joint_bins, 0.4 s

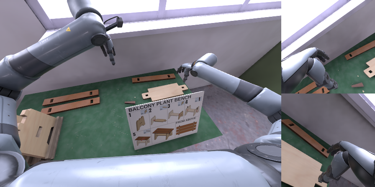R joints 31 72 -41 101 57 -50 32, 631 -345 940, 0 1 -100, 99 13 0, 79, tips 17 1 124, 28 96 126, 6 97 125, -17 97 121. L joints 65 59 -44 121 63 -99 80, 563 116 1158, -10 -11 -99, -97 -21 12, 78, tips 17 -1 124, 28 -95 125, 6 -97 125, -17 -97 121. Torso joints 692. Base. Camera 124 -4 1437, 59 -3 -81, -6 -100 0

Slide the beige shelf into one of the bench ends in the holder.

119 115 119 88 147 162 79 223 128 121 127 128 130 127 128 129 128 128 128 128 136 87 83 97 87 138 146 222 128 134 128 128 125 128 128 127 128 128 128 128 129 128 128 128
